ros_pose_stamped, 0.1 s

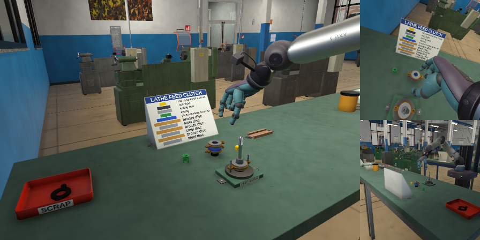R 573 -104 168, 10 31 -94, 96 -26 2, 38, tips 15 10 124, 15 83 125, 6 43 74, -10 40 66, -21 39 59. Base. Camera 73 385 395, 80 -50 -32, -54 -84 -3
pose: {position: {x: 0.5734, y: -0.1039, z: 0.1683}, orientation: {x: -0.782, y: -0.600, z: -0.138, w: 0.094}}
gripper: {position: 0.0380}
thumb: {thumb_x: 0.0150, thumb_y: 0.0103, thumb_z: 0.1242}
index: {index_x: 0.0149, index_y: 0.0834, index_z: 0.1253}
middle: {middle_x: 0.0062, middle_y: 0.0430, middle_z: 0.0741}
ring: {ring_x: -0.0099, ring_y: 0.0396, ring_z: 0.0661}
little: {little_x: -0.0215, little_y: 0.0387, little_z: 0.0592}
base: {forward: 0.0000, left: 0.0000, turn_left: 0.000}

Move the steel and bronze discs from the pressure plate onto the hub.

pose: {position: {x: 0.6251, y: -0.1147, z: 0.1414}, orientation: {x: -0.800, y: -0.577, z: -0.142, w: 0.086}}
gripper: {position: 0.0384}
thumb: {thumb_x: 0.0150, thumb_y: 0.0099, thumb_z: 0.1242}
index: {index_x: 0.0149, index_y: 0.0831, index_z: 0.1253}
middle: {middle_x: 0.0062, middle_y: 0.0430, middle_z: 0.0742}
ring: {ring_x: -0.0100, ring_y: 0.0400, ring_z: 0.0664}
little: {little_x: -0.0212, little_y: 0.0386, little_z: 0.0592}
base: {forward: -0.0001, left: 0.0001, turn_left: 0.000}
